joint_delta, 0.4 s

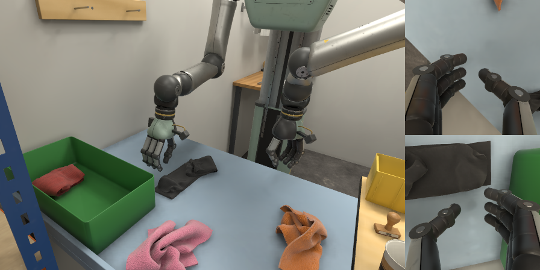R joints 9 0 -10 85 0 -85 10, 548 -169 78, 15 -1 -99, 99 1 15, 35, tips 0 -27 145, 23 26 147, 0 26 147, -23 26 147. L joints 71 35 -115 113 -62 -29 -52, 350 154 109, 0 0 -100, 80 -60 0, 18, tips 0 18 145, 23 -17 147, 0 -17 146, -23 -17 147. Torso joints 940. Base. Camera 1044 293 506, -76 -48 -44, -55 83 5

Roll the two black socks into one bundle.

R561471470390509498515501t500500500i500500500m500500500r500500500 L500500500500500500500499t500500500m500500500r500500500 B500500500
